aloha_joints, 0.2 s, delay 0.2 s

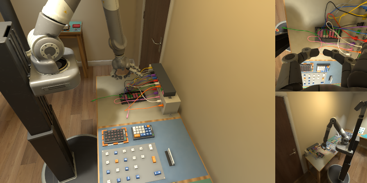R joints -12 32 3 137 -15 3 35, 440 104 1022, 14 5 -99, 98 -13 13, 10, tips 0 -18 158, 30 125 156, 0 15 160, -30 125 157. Torso joints 984. Base. Camera 150 -727 1716, 33 66 -68, 92 -39 7
[-0.215, 0.567, 0.045, 2.384, -0.268, 0.057, 0.616, 0.06, 0.000, -0.018, 0.158, 0.030, 0.125, 0.156, 0.000, 0.015, 0.160, -0.030, 0.125, 0.157, 0.984, 0.000, 0.000, 0.000]

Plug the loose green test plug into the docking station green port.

[-0.493, 0.691, -0.060, 2.465, 0.186, -0.138, 1.060, 0.06, 0.000, -0.018, 0.158, 0.030, 0.126, 0.156, 0.000, 0.015, 0.160, -0.030, 0.125, 0.156, 0.984, 0.000, 0.000, 0.000]
